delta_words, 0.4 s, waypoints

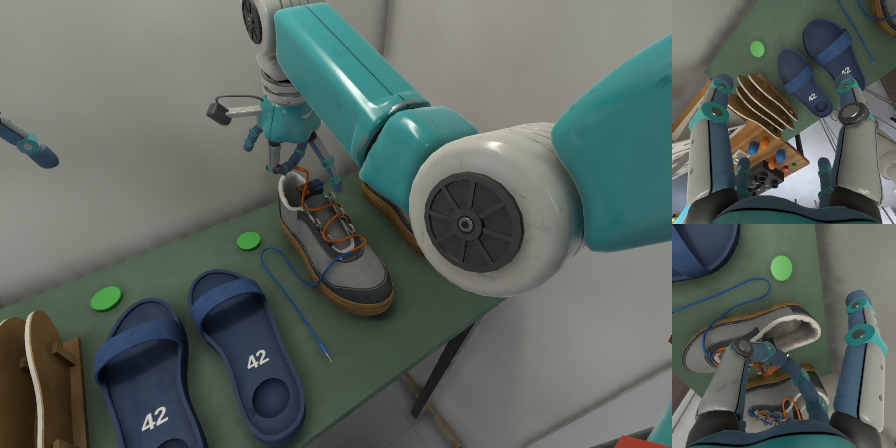R -70 288 421, -7 98 16, 48 -11 87, 0, tips 0 -6 111, 82 0 119, 0 6 111, -82 0 118. L -308 150 193, 0 100 0, 81 0 59, 126, tips 0 73 123, 73 0 123, 0 -73 123, -73 0 123. Base. Head -36 44. Camera 462, 0 70 71, 100 0 0

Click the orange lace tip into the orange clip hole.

R right 5 up 2 away 13 tipnear 3 cw 16 tipleft 3t500503498i500500500m500496497r500500500 L right 0
